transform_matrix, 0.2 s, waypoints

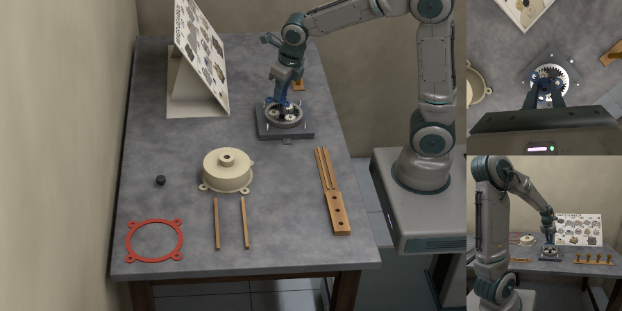R 446 -187 114, 14 -11 -98, -61 -79 0, 24. Base. Camera 657 1277 1161, -4 -75 -66, -100 5 0
matrix: 0.779 -0.611 0.139 0.446 -0.602 -0.792 -0.107 -0.187 0.176 0.000 -0.984 0.114; gripper: 0.024
base: 0.000 0.000 0.000

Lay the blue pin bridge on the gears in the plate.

matrix: 0.762 -0.634 0.132 0.429 -0.625 -0.773 -0.107 -0.193 0.170 -0.001 -0.985 0.099; gripper: 0.000
